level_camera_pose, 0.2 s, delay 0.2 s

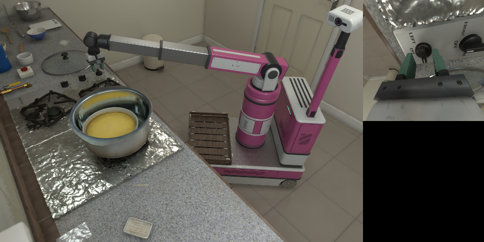R -502 863 1413, 0 100 0, -80 0 -60, 40. Camera 912, 0 68 74, 100 0 0
R374716603500600500420500440040

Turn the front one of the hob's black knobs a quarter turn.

R375701603
